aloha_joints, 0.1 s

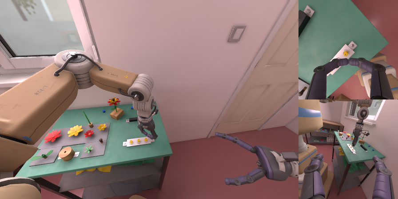R joints 38 49 -25 100 -71 38 115, 357 -155 168, -8 97 -21, 97 12 19, 126, tips 0 -74 146, 0 74 147. L joints 107 17 -110 103 -70 6 -111, 396 151 60, 7 -2 -100, -27 -96 0, 0, tips 0 9 129, 0 -6 130. Torso joints 407. Base. Camera 112 30 530, 75 29 -60, 36 -93 0
[1.873, 0.301, -1.916, 1.803, -1.230, 0.102, -1.929, 0.00, 0.000, 0.009, 0.129, 0.000, -0.006, 0.130, 0.666, 0.857, -0.440, 1.746, -1.242, 0.663, 2.013, 1.00, 0.000, -0.074, 0.146, 0.000, 0.074, 0.147, 0.407, 0.000, 0.000, 0.000]

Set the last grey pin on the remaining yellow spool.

[1.882, 0.337, -1.943, 1.663, -1.231, 0.146, -2.015, 0.12, 0.000, 0.016, 0.130, 0.000, -0.016, 0.131, 0.666, 0.856, -0.441, 1.746, -1.243, 0.662, 2.013, 1.00, 0.000, -0.074, 0.146, 0.000, 0.074, 0.147, 0.407, 0.000, 0.000, 0.000]
